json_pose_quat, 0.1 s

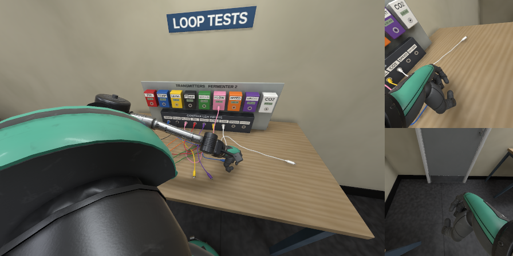R 420 -418 177, 38 26 -89, 26 -95 -17, 10, tips 18 29 106, 18 65 108, 7 43 74, -10 40 66, -22 39 59. L 417 229 44, 1 -25 -97, -100 -6 1, 10, tips 17 -29 106, 18 -65 108, 6 -43 74, -10 -40 66, -21 -39 60. Base. Head 51 37. Camera 88 68 558, 45 63 -64, 78 -62 -6
{"right": {"position": [0.420, -0.418, 0.177], "rotation": [0.112, -0.965, -0.111, -0.209], "gripper": 0.010, "thumb": [0.018, 0.029, 0.106], "index": [0.018, 0.065, 0.108], "middle": [0.007, 0.043, 0.074], "ring": [-0.010, 0.040, 0.066], "little": [-0.022, 0.039, 0.059]}, "left": {"position": [0.417, 0.229, 0.044], "rotation": [0.088, 0.721, -0.682, 0.089], "gripper": 0.010, "thumb": [0.017, -0.029, 0.106], "index": [0.018, -0.065, 0.108], "middle": [0.006, -0.043, 0.074], "ring": [-0.010, -0.040, 0.066], "little": [-0.021, -0.039, 0.060]}, "base": [0.000, 0.000, 0.000], "head": [0.898, 0.643]}

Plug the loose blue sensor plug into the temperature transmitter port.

{"right": {"thumb": [0.018, 0.029, 0.107]}, "left": {"position": [0.418, 0.239, 0.062], "rotation": [0.099, 0.759, -0.634, 0.112], "thumb": [0.018, -0.029, 0.107], "little": [-0.020, -0.038, 0.059]}}
